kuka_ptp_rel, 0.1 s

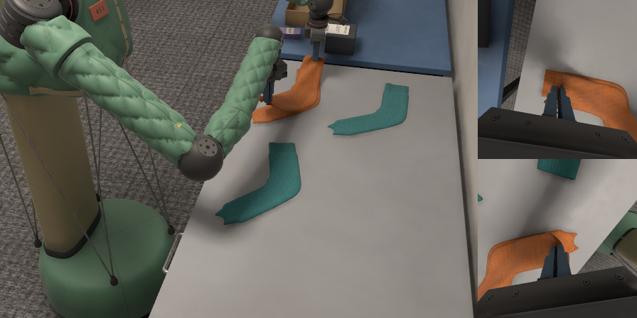R joints 59 13 -78 107 61 -101 133, 590 167 864, 0 0 -100, -71 -71 -1, 3. L joints 37 65 -45 107 69 -91 44, 686 476 861, 0 0 -100, 18 -98 0, 4. Torso joints 715. Base. Camera 960 -1402 1919, -22 74 -63, 96 28 -1

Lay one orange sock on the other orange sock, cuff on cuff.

R: PTP_REL {A1 -0.71, A2 0.08, A3 -0.59, A4 -0.27, A5 -0.88, A6 0.68, A7 -0.16}
R: GRIP(0.6)
L: PTP_REL {A1 -0.79, A2 -0.02, A3 -0.23, A4 -0.13, A5 -0.51, A6 0.90, A7 -0.04}
L: GRIP(5.8)
